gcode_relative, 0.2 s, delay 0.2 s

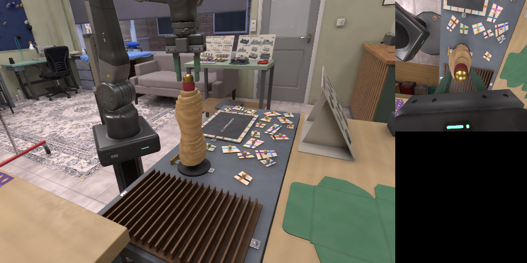R 402 180 323, 0 0 -100, 66 75 0, 46. Base. Camera 1027 -102 464, -81 39 -43, 46 89 -5

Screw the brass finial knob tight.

G91 G1 X-6.4 Y-4.4 Z32.8
